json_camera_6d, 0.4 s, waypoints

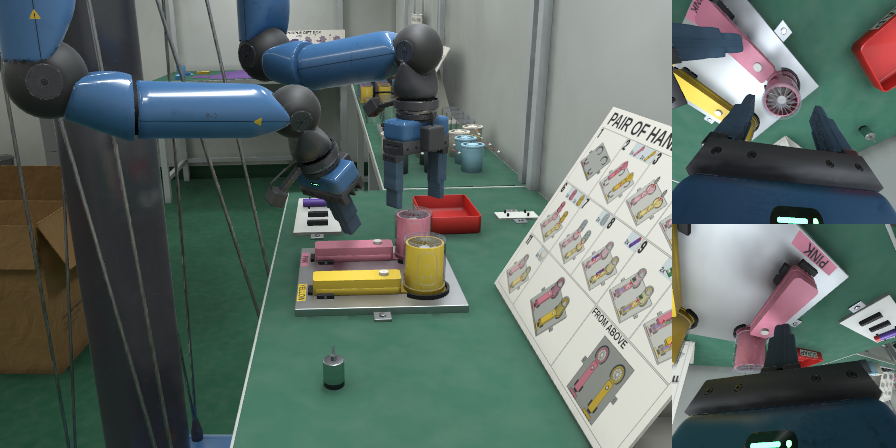R 23 -1 1049, 37 71 60, -71 -21 67, 0. L 127 -47 1033, 2 95 31, 81 -20 55, 78. Base. Camera 1201, -2 -95 -31
{"right": {"position": [0.023, -0.001, 1.049], "rotation": [-0.600, 0.677, -0.425, -0.710, -0.206, 0.673], "gripper": 0.000}, "left": {"position": [0.127, -0.047, 1.033], "rotation": [-0.585, -0.241, 0.774, 0.811, -0.203, 0.549], "gripper": 0.078}, "base": [0.000, 0.000, 0.000]}

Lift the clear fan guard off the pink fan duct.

{"right": {"position": [0.020, 0.026, 1.056], "rotation": [-0.598, 0.681, -0.422, -0.714, -0.213, 0.667], "gripper": 0.000}, "left": {"position": [0.123, -0.017, 1.040], "rotation": [-0.578, -0.243, 0.779, 0.816, -0.201, 0.543], "gripper": 0.078}, "base": [0.000, 0.000, 0.000]}
